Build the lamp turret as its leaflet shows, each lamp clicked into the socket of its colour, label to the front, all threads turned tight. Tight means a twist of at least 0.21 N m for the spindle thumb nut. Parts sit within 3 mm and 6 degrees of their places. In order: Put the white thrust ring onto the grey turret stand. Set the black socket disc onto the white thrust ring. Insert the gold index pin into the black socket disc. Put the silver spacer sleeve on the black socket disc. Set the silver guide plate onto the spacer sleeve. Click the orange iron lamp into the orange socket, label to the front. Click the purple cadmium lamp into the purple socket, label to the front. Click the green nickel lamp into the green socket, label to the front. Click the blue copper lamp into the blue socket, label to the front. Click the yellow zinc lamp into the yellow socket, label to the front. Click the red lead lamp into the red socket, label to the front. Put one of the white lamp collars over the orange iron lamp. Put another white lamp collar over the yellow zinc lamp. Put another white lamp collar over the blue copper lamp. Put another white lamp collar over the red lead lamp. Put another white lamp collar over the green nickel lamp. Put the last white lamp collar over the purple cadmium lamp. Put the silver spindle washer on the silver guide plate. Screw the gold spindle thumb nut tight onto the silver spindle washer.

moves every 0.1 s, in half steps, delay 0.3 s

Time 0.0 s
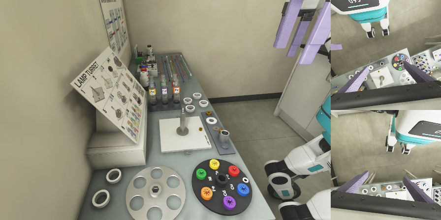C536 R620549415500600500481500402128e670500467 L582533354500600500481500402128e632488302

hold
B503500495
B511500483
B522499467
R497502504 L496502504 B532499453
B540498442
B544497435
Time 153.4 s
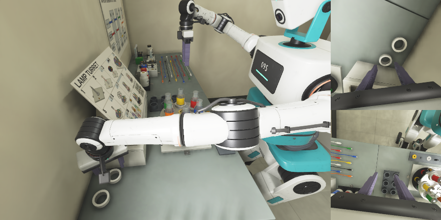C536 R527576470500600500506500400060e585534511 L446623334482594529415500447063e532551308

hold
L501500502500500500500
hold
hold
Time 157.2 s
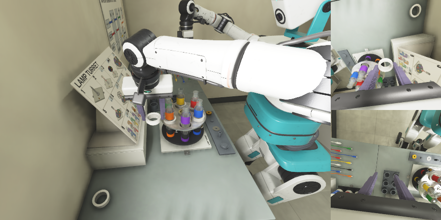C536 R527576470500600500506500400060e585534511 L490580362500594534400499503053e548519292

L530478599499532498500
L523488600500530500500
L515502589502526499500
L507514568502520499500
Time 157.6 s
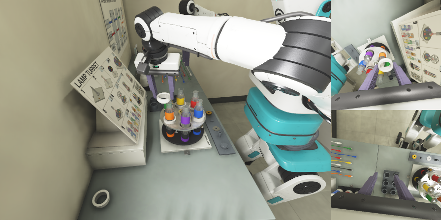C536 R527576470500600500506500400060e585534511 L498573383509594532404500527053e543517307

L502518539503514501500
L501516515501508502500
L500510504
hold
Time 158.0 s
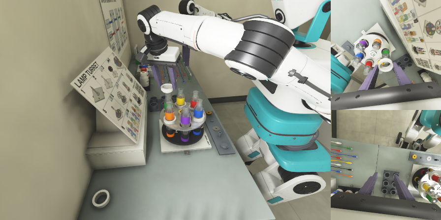C536 R527576470500600500506500400060e585534511 L500575399515594531410500543053e539520321

L500502500
hold
hold
L500518500
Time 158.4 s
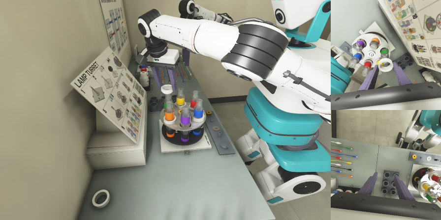C536 R527576470500600500506500400060e585534511 L501577399515594531410500544053e539520322

L500538500
L500544500
L500540500
L501536502
L501536502e497508495
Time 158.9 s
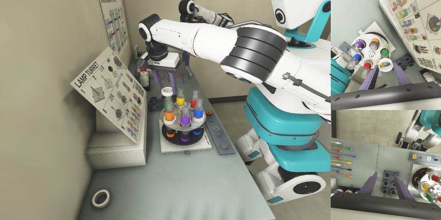C536 R527576470500600500506500400060e585534511 L501582399515594530410500544053e538523320

L500546500e496512496
L500554500e493518495
L499550498
L500540500
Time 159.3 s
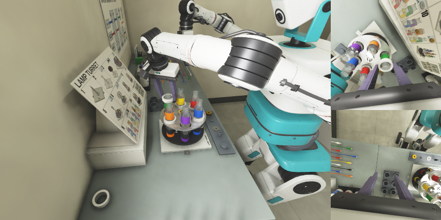C536 R527576470500600500506500400060e585534511 L501590399515594531410500544053e537525319

L500528500
L500518500
L500516500
L500516500
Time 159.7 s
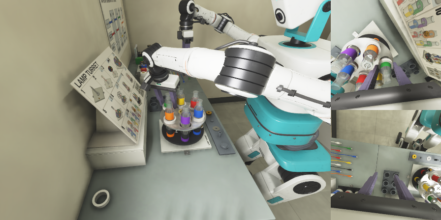C536 R527576470500600500506500400060e585534511 L501601399515594531410500544053e535529319

hold
hold
hold
L500502500500500500510
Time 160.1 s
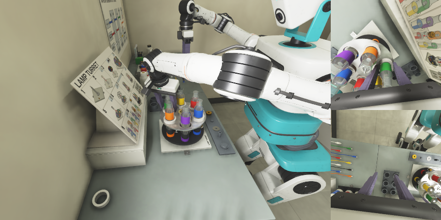C536 R527576470500600500506500400060e585534511 L501604399515594531410500544053e535530319

hold
hold
hold
L500502500
hold
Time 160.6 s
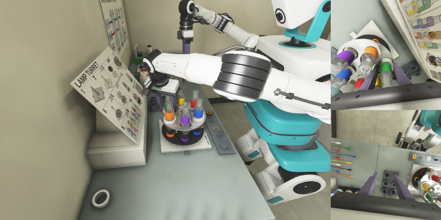C536 R527576470500600500506500400060e585534511 L501604399515594531410500544062e535530319

L499496498
L499480498
L500456500
L501428502
L501410497500506500500
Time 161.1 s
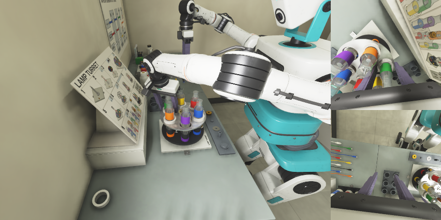C536 R527576470500600500506500400060e585534511 L501604399515594531410500544063e535530318

L502410481502530499500
L502422459502556499500
L499450431501574497500
L495478409501582497500
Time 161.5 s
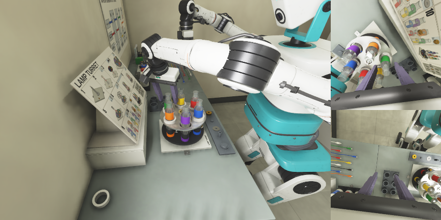C536 R527576470500600500506500400060e585534511 L501587398516594530412500548063e537524320

L490500400501584497500
L486510400501586497500
L482520402500586496500e494518528
L478526402498584496500e500500531
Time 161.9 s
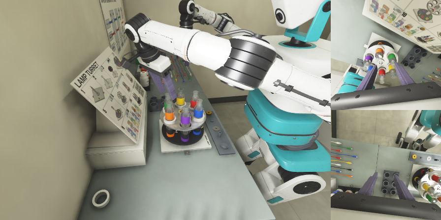C536 R527576470500600500506500400060e585534511 L500578382531593518451499587063e536527323

L471530403496584497500e506494530
L467530403497584499500e500498513
L462534407499584498500e496506497
L457540410499586498500e496504484
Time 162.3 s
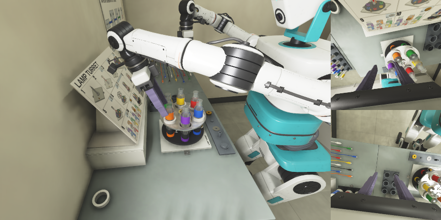C536 R527576470500600500506500400060e585534511 L496582360538592495513499599063e535529328

L451544415497588499500
L446544420496588500500
L440546425497588499500
L434550430497588499500
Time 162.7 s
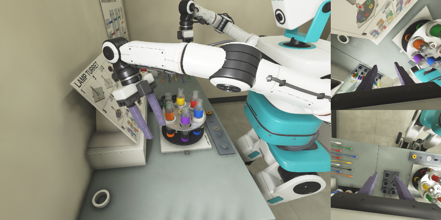C536 R527576470500600500506500400060e585534511 L487590340529591472570499571063e535529325

L430552437496586500500
L428550446496586500500e502518441
L425552457498586501500e500534433
L419556464498586501500e503538438
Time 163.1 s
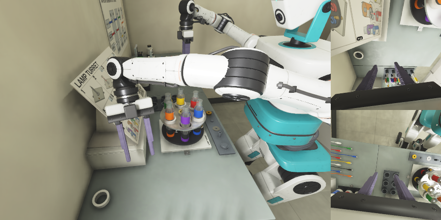C536 R527576470500600500506500400060e585534511 L473601324506590457599500512063e535531315

L416556471497586504500e504534449
L417552481497584504500
L429544488499572503500
R500500500 L442534496499558503500
